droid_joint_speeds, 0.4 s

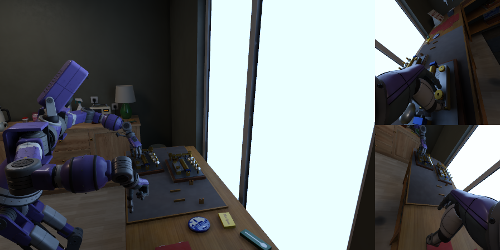R joints 115 82 -88 83 122 -71 -63, 471 -430 206, 0 0 -100, 54 84 0, 47, tips 15 4 124, 15 89 126, 7 43 74, -10 40 66. L joints 104 74 -97 89 120 -46 -60, 496 340 85, 2 0 -100, -54 84 -1, 30, tips 15 -24 125, 24 -69 126, 6 -69 125, -10 -40 66. Torso joints 419. Base. Camera 453 -1262 748, 25 93 -27, 97 -26 0

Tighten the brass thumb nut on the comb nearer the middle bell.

[0.00, 0.00, 0.00, 0.00, 0.00, 0.00, 0.00, 0.51, 0.000, 0.000, 0.000, 0.000, 0.000, 0.000, 0.000, 0.000, 0.000, 0.000, 0.000, 0.000, 0.13, 0.21, -0.22, 0.61, -1.64, 0.53, 2.54, 0.68, 0.000, 0.000, 0.000, 0.000, 0.000, 0.000, 0.000, 0.000, 0.000, 0.000, 0.000, 0.000, 0.000, 0.000, 0.000, 0.000]
